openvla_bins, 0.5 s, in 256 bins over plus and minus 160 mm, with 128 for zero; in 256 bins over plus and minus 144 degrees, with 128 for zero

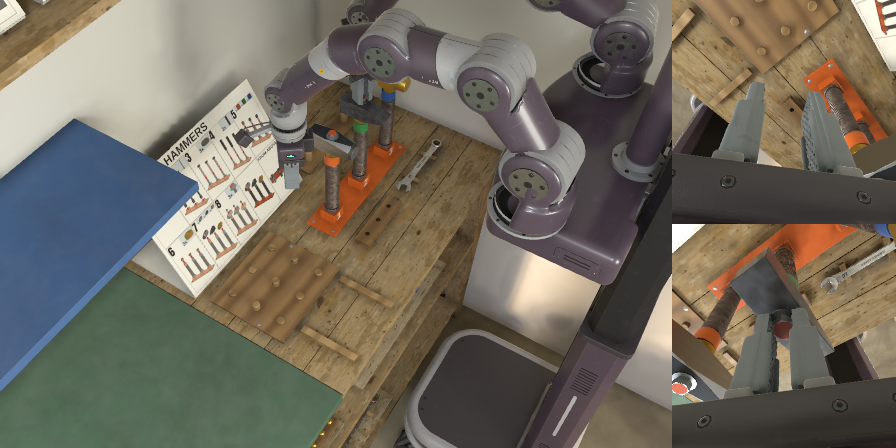R 58 -284 1691, 0 62 78, 83 -44 35, 15. L -90 -97 1535, -1 62 79, -12 -78 61, 32. Base. Camera 1452, 1 -62 -79

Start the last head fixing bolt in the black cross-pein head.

129 127 129 128 163 172 31 128 128 128 128 128 128 86 128 128 128
